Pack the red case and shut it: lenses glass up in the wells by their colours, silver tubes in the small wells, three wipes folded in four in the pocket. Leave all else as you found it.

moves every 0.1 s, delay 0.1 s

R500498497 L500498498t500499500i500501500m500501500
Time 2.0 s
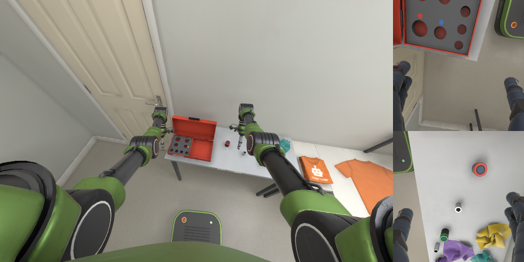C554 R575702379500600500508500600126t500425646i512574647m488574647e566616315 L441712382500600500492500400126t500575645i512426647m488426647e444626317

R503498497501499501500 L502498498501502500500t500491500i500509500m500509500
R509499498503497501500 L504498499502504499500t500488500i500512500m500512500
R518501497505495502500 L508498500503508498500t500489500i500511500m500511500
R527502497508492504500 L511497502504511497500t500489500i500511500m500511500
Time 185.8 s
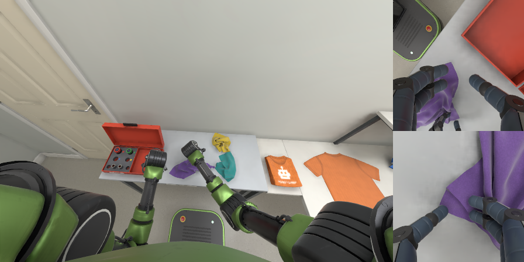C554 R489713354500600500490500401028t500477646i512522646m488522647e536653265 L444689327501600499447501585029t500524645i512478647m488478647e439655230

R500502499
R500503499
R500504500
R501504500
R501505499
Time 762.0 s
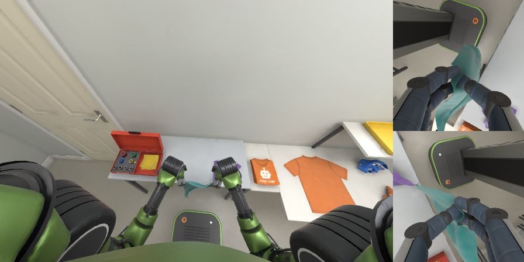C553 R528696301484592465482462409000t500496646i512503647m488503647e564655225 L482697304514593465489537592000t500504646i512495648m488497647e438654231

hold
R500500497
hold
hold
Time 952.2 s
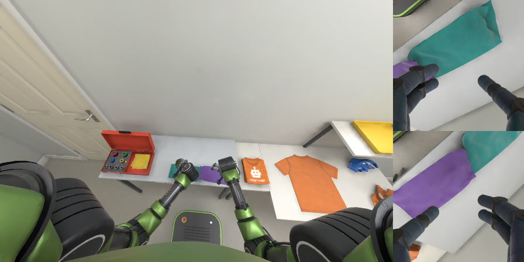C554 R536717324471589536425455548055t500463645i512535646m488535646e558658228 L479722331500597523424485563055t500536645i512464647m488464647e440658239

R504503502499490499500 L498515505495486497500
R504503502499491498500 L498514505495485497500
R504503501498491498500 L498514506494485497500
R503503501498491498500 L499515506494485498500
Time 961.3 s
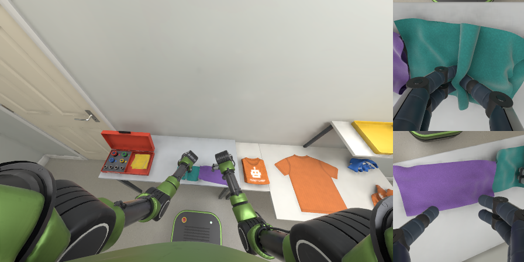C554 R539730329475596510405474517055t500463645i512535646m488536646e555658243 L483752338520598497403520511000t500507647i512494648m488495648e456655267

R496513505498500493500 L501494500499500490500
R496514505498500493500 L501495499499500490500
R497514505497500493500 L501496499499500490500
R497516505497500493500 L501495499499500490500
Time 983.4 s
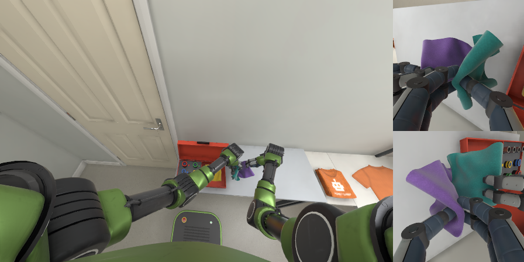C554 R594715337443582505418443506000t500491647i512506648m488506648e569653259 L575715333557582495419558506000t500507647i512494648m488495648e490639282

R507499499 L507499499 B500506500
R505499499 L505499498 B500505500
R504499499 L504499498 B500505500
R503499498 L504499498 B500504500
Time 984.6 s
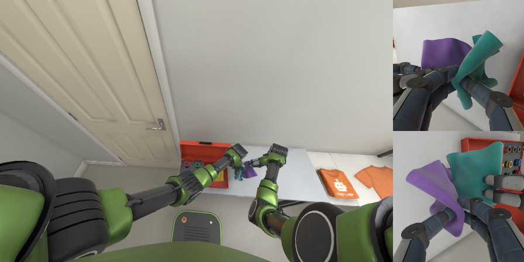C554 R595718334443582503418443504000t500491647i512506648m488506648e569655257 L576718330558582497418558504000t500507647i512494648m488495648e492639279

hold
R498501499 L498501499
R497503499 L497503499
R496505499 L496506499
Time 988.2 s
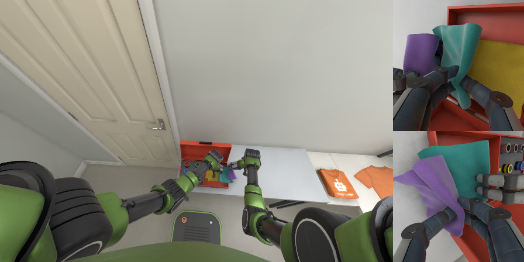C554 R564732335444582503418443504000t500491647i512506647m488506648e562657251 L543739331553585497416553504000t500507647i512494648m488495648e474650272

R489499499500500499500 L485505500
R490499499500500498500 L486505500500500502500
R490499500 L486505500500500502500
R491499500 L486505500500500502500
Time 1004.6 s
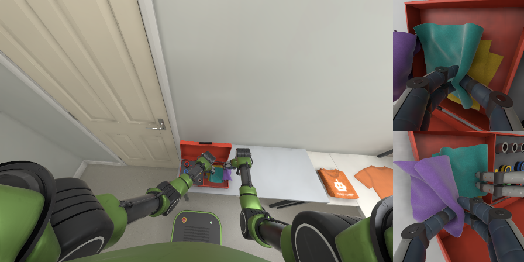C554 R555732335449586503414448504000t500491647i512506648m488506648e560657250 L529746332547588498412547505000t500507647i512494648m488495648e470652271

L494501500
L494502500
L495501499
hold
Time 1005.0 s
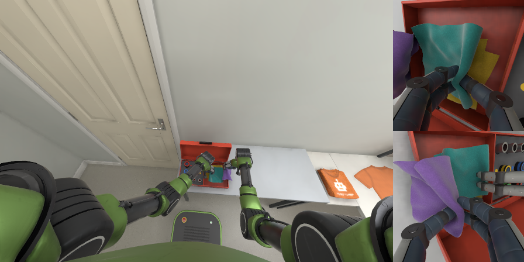C554 R555732335449586503414448504000t500491647i512506648m488506648e560657250 L528746332547588498412547505000t500507647i512494648m488495648e469652270

hold
hold
hold
hold
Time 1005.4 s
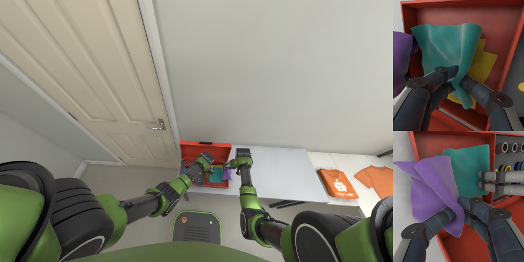C554 R555732335449586503414448504000t500491647i512506648m488506648e560657250 L527746332547588498412547505000t500507647i512494648m488495648e469652270

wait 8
Lt500484491i500513494m500514493
Lt500497496i500501497m500501497
Lt500509498i500490498m500490498
Lt500512499i500488499m500487499
Lt500513501i500488501m500486500
Lt500506501i500494501m500493501
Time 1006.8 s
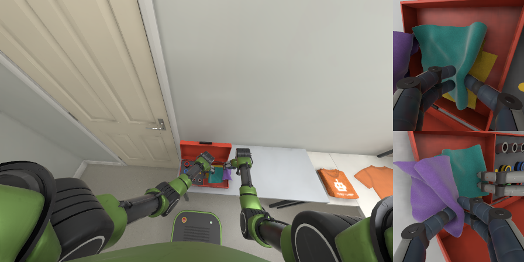C554 R555732335449586503414448504000t500491647i512506648m488506648e560657250 L527746332547588498412547505012t500516645i512486646m488486646e469652270

Lm500498500
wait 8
L497497499
L493493500
L489488500
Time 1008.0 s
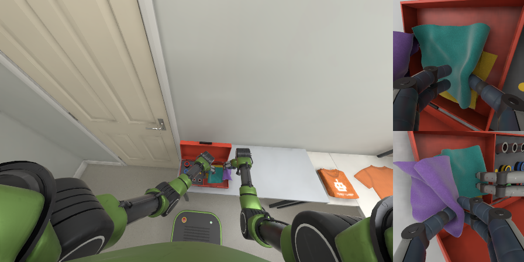C554 R555732335449586503414448504000t500491647i512506648m488506648e560657250 L527746332547588498412547505020t500519646i512482647m488482647e468652269

L486484500
L483481499501501501500
L481479498502503502500
L481477498504505502500
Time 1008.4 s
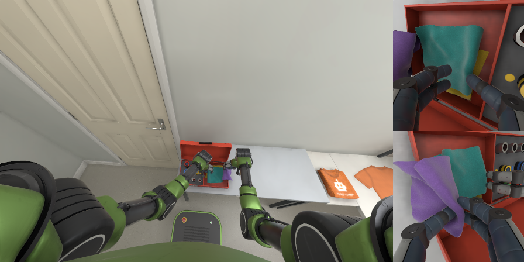C554 R555732335449586503414448504000t500491647i512506648m488506648e560657250 L523741332547588498412547505020t500519646i512482647m488482647e464654266

L482476498505505502500
L482476497505506503500
L482476497505506503500
L481476497505506503500
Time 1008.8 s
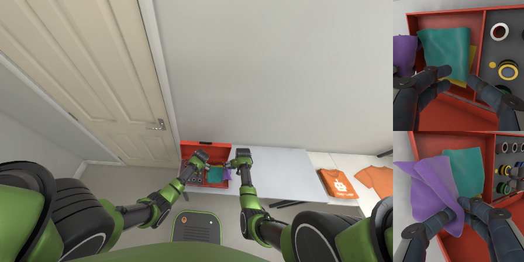C554 R554732334449586504415448506000t500491647i512506648m488506648e557657249 L514732331543590499411543516020t500519646i512482647m488482647e455656259

L480478497505506503500
L479480496505509503500
L477482496506511504500
L476484496506513504500
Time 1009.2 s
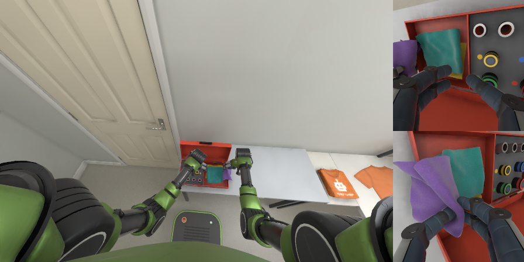C554 R554732335449586504415448506000t500491647i512506648m488506648e557657249 L507724330540592501411538527020t500519646i512482647m488482647e451658253

L475485496507513505500
L474485496507513505500
L474485495507513505500
L474485495507514504500
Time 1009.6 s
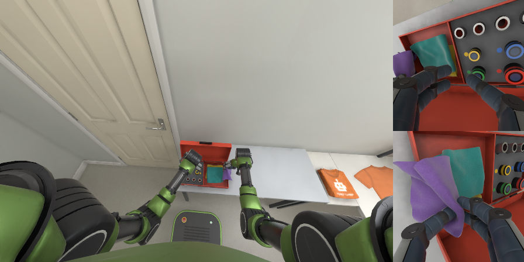C554 R554732335449586504415448506000t500491647i512506648m488506648e557657249 L497719329535594502415530544020t500519646i512482647m488482647e446658246

L475485495507514504500
L475485495507513504500
L475486495506513504500
L474486495506513505500
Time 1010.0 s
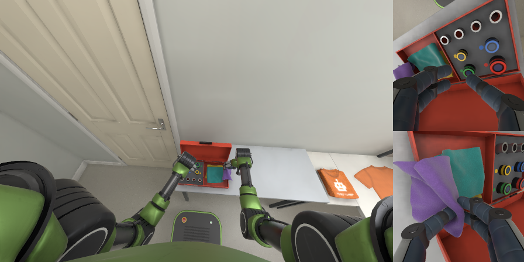C554 R554732335449586504414448506000t500491647i512506648m488506648e557657249 L490714328531595504422523558020t500519646i512482647m488482647e443658240

L474487495507514505500
L473488495507514504500
L472490495506514504500
L472492495505514504500
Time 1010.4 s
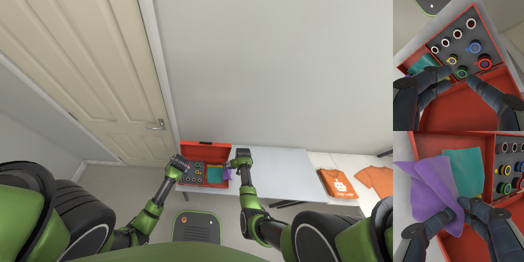C554 R554732335449586504414448506000t500491647i512506648m488506648e557657249 L479709326526596507434513574020t500519646i512482647m488482647e439656230

L472493495504514504500
L472494495504515504500
L471494495504515504500
L471494495504515504500
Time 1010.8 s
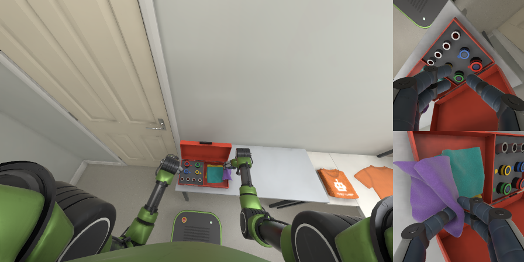C554 R554732335449586504414448506000t500491647i512506648m488506648e557657250 L469706325523597507448506585020t500519646i512482647m488482647e439655223

L472494496505514504500
L474494496504513504500
L478495496504511503500
L483496497503509502500
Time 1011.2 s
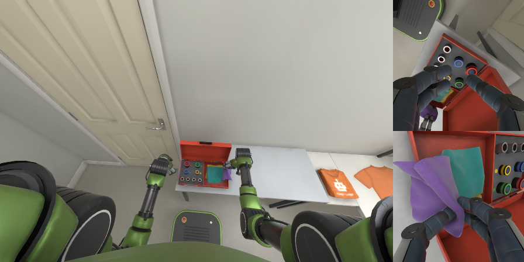C554 R554732335449586504414448506000t500491647i512506648m488506648e557657249 L460705324520598508462500592020t500519646i512482647m488482647e441654218

L488498497502506502500
L493498499
L497499499
hold
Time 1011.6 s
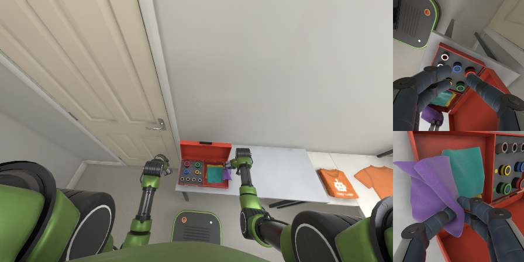C554 R554732335449586504414449506000t500491647i512506648m488506648e557657250 L455704323519598509470497595020t500519646i512482647m488482647e444653215

hold
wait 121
R501499499 B500501500
R504499499 B500503500
R507499498 B500506500
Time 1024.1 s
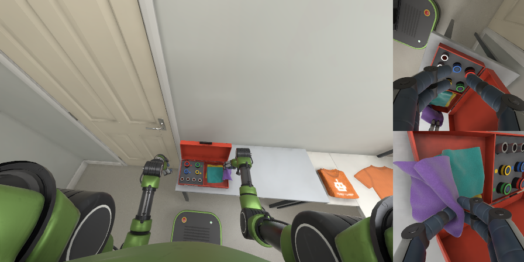C554 R554732335449586504415448506000t500491646i512506648m488506648e557657250 L454704323518598509470497595020t500519646i512482647m488482647e443653215

R509499498 B500508500
R510499498 B500510500
R513500498 B500512500
R515500498 B500514500
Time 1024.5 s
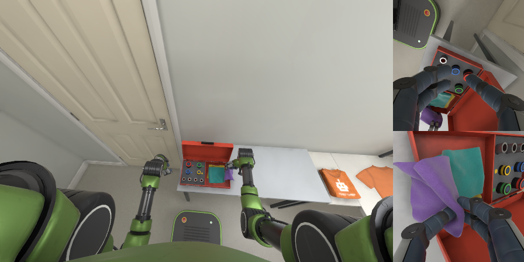C553 R556731338449586504415448507000t500491646i512506648m488506648e555657253 L453703328518598509471497596020t500519646i512482647m488482647e441653219

R517499498 B500515500
R517499498 B500515500
R518499498 B500515500
R518500498 B500515500
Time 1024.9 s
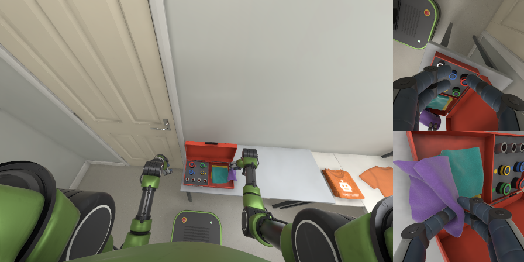C554 R563731338448586504415448506000t500491646i512506648m488506648e559656254 L454703328518598509470497595020t500519646i512482647m488482647e444652219

R517499498 B500514500
R515499498 B500512500
R513499498 B500510500
R511500498 B500508500
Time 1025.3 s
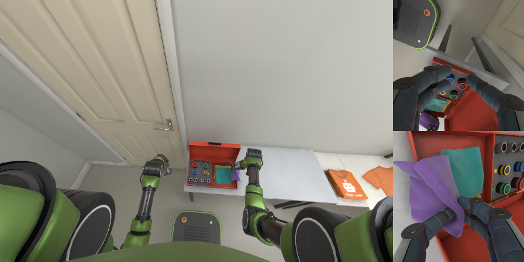C554 R570734334449586504415448506000t500491646i512506648m488506648e560659252 L455706325519598509470497595020t500519646i512482647m488482647e444655216

R509500498 B500506500
B500504500
hold
hold
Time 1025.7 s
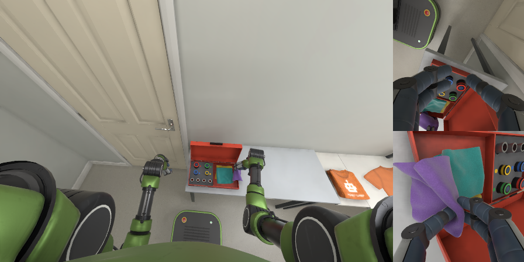C554 R579729340449586504414449506000t500491646i512506648m488506648e567654258 L461701330519598509470497595020t500519646i512482647m488482647e450650222

hold
hold
hold
hold
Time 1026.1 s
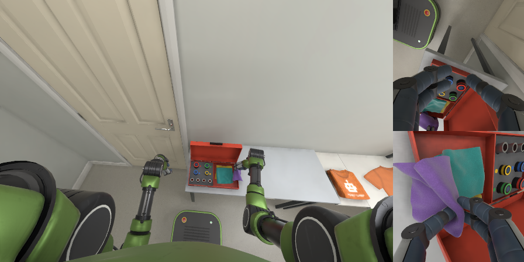C554 R578729340449586504414449506000t500491646i512506648m488506648e567654258 L461701330518598509470497595020t500519646i512482647m488482647e450650222

hold
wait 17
R498499499500500498500
R495499499500500495500
R492498499499500492500
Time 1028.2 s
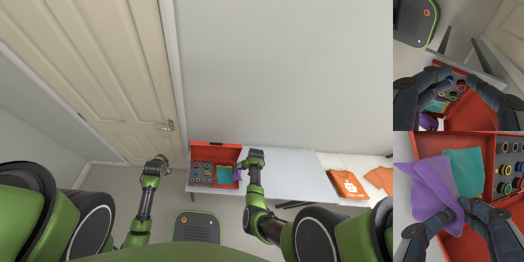C554 R578729340451587504413451506000t500491646i512506648m488506648e566654258 L461701330518598509470497595020t500519646i512482647m488482647e450650222

R489498500499500489500
R487498500499500487500
R485499500499500485500
R485499500499500484500
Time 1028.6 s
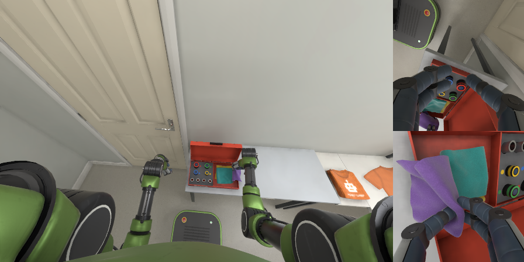C554 R575729340462593503408462506000t500491646i512506648m488506648e565654256 L461701330518598509470497595020t500519646i512482647m488482647e450650222

R484500500499500484500
R484502500499500484500
R484503500499500484500
R485503500499500484500
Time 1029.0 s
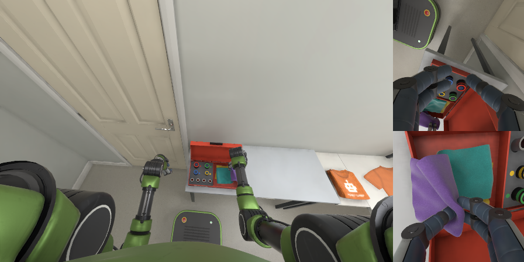C554 R569730340484599501401484507000t500491646i512506648m488506648e562654256 L461701330518598509470497595020t500519646i512482647m488482647e450650222

R485503500499500485500
R485504500499500485500
R485505500499500485500
R484507500499500484500
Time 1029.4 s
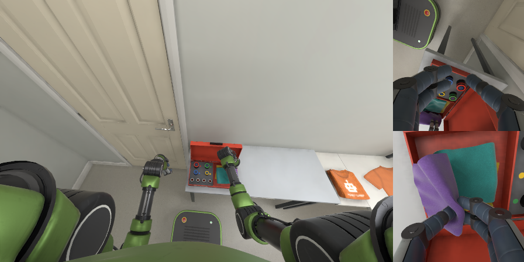C554 R564731341504600500400504507000t500491646i512506647m488506648e559654260 L461701330518598509470497595020t500519646i512482647m488482647e450650222

R484508500499500485500
R485508500499500486500
R487507499500500488500
R490506499500500491500
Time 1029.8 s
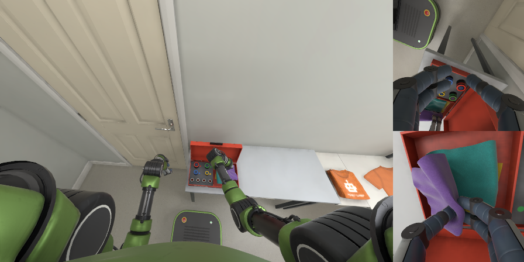C554 R559734341522598499403522507000t500491646i512506647m488506647e555652266 L461701330518598509470497595020t500519646i512482647m488482647e450650222

R493504499500500494500
hold
hold
hold
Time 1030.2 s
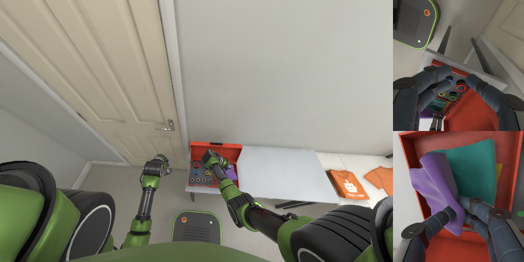C554 R558735341527596499404527507000t500491646i512506647m488506647e553651268 L461701330518598509470497595020t500519646i512482647m488482647e450650222

hold
R500499499500500499500
hold
hold
hold
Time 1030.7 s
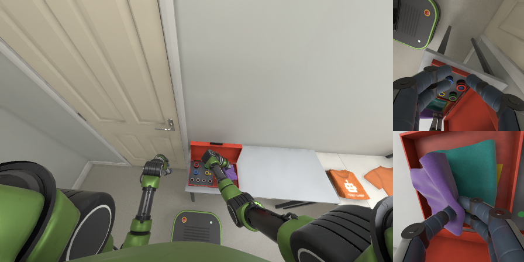C554 R557735341528596499404528507000t500491646i512506647m488506647e553651269 L461701330518598509470497595020t500519646i512482647m488482647e450650222

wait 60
R499501499501501499500
R498502499502503499500
R496502498503505497500
R494503498503507496500
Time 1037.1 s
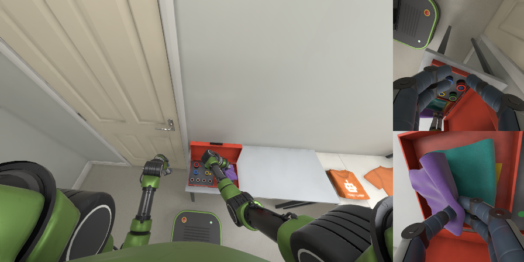C554 R557736341529596500405529510000t500491646i512506647m488506647e552651270 L461701330518598509470497595020t500519646i512482647m488482647e450650222

R493503498504509495500
R492504498505510495500
R492505498506511495500
R493506498506511495500
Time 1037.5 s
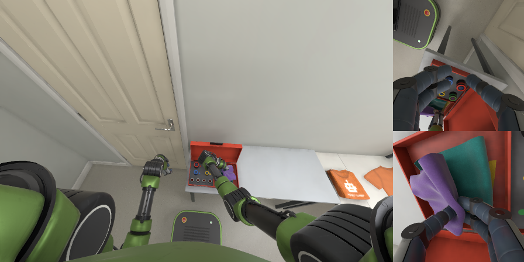C554 R554737340536593502409534523000t500491646i512506647m488506647e549649275 L461701330518598509470497595020t500519646i512482647m488482647e450650222

R493507498506511495500
R494507497506510495500
R495507498506509495500
R496506497505508496500
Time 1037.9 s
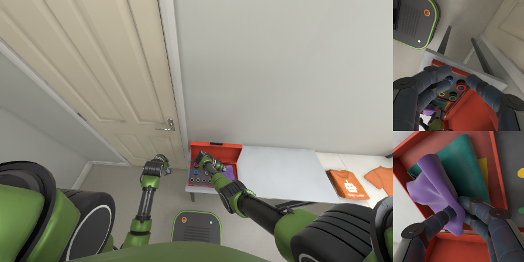C554 R552740340542591504415538537000t500491646i512506647m488506647e544645281 L461701330518598509470497595020t500519646i512482647m488482647e450650222

R497504498504506497500
R498502498503505498500
hold
R500500498
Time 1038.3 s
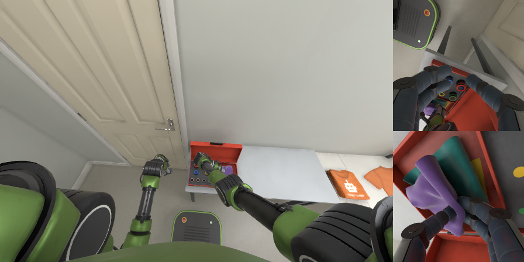C554 R551741339545589505419539544000t500491646i512506647m488506647e541642286 L461701330518598509470497595020t500519646i512482647m488482647e450650222

hold
hold
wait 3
R501500500
hold
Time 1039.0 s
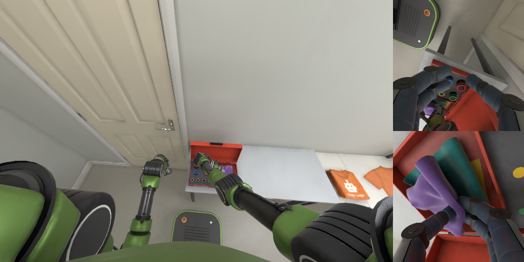C554 R551742339545589505419539545000t500491646i512506647m488506647e541642286 L461701330518598509470497595020t500519646i512482647m488482647e450650222

hold
hold
R501501499499499500500
R500503498499498500500
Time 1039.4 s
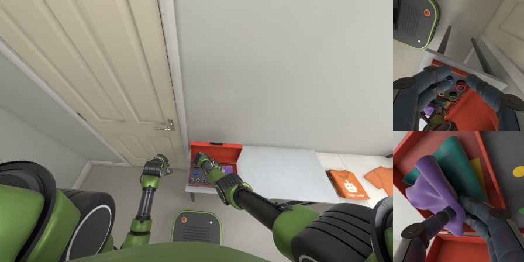C554 R551742339545589505419539544000t500491646i512506647m488506647e541642287 L461701330518598509470497595020t500519646i512482647m488482647e450650222

R499504499499498500500
R499504498499498500500
hold
hold
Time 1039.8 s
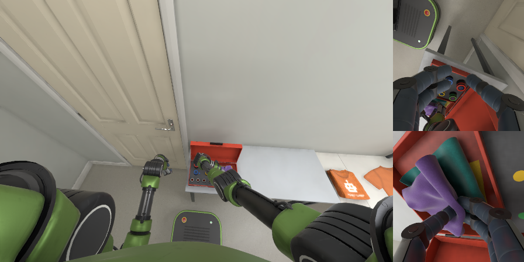C554 R551744339545589505418539542000t500491646i512506647m488506647e539640289 L461701330518598509470497595020t500519646i512482647m488482647e450650222

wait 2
Rt500513493i500491495m500491495
Rt500500497i500503498m500503498
Rt500490499i500511499m500511499
Rt500488500i500512500m500512500
Rm500510501
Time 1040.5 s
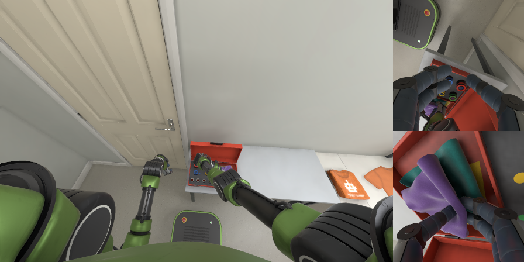C554 R551744339545589505418539542013t500484645i512514646m488514646e539640289 L461701330518598509470497595020t500519646i512482647m488482647e450650222

Rt500496500m500505500
Ri500501500m500501500
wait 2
R499498499
R497496499
R494493499
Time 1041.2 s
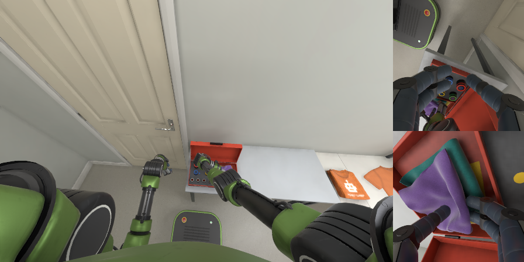C554 R551743339545589505418539542021t500480645i512519647m488518647e539640289 L461701330518598509470497595020t500519646i512482647m488482647e450650222

R492490499
R491487498
R491484498500499501500
R494483498499498504500
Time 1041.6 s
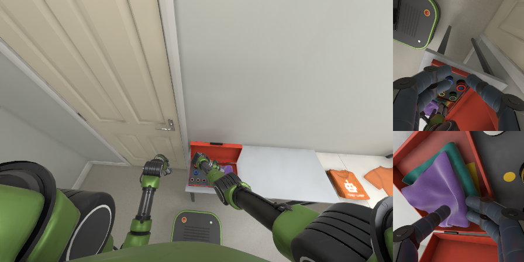C554 R548740339545589505418539542021t500480645i512519647m488518647e540642286 L461701330518598509470497595020t500519646i512482647m488482647e450650222

R497482498498496507500
R501481498497496509500
R503481498497495510500
R505481498497495510500
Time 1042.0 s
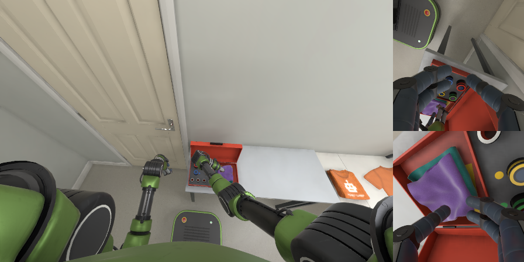C554 R546733339537593504413533537021t500480645i512519647m488518647e547649274 L461701330519598509470497595020t500519646i512482647m488482647e451650222

R507481497498495510500
R509482497498494511500
R511483497498493511500
R513485497498492511500
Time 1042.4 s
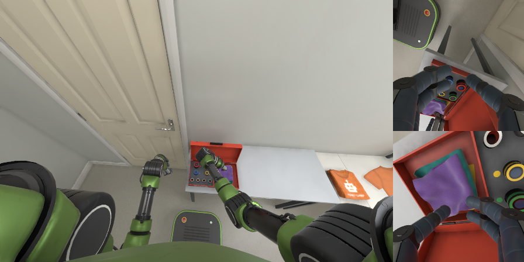C554 R548728338525597503408523531021t500480645i512519647m488518647e552651267 L461701330519598509470497595020t500519646i512482647m488482647e450650222

R514486497499492511500
R515487498499492511500
R515487498499492510500
R515487498499492510500
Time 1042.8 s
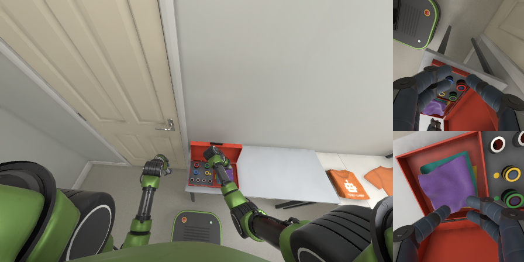C554 R552722338511599503403510521021t500480645i512519647m488518647e557654260 L461701330519598509470497595020t500519646i512482647m488482647e450650222

R515487498499492510500
R513488498499493510500
R512490498500494508500
R509492498500495506500
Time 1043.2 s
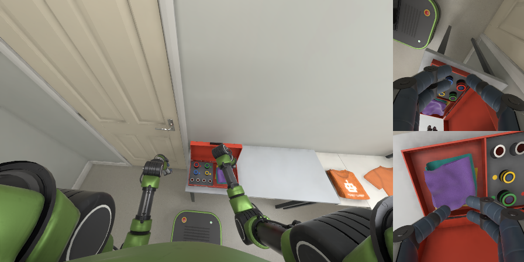C554 R557718337498600501401498511021t500480645i512519647m488518647e560654255 L461701330518598509470497595020t500519646i512482647m488482647e450650222

R506494498500497504500
hold
R501499499
hold
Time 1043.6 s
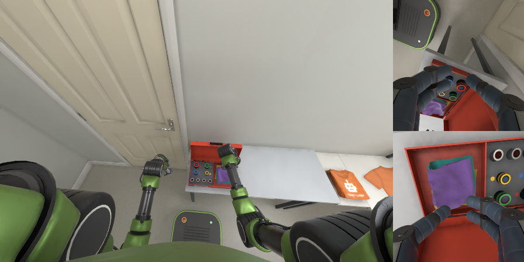C554 R559716337492600501401492507021t500480645i512519647m488518647e561655253 L461701330518598509470497595020t500519646i512482647m488482647e450650222

hold
R506497496500498500500 L505496501500501500500
R513493493500496500500 L510492505499502501500
R521489490500494501500 L517488509499503502500
R528486487501493500500 L522484512498504502500
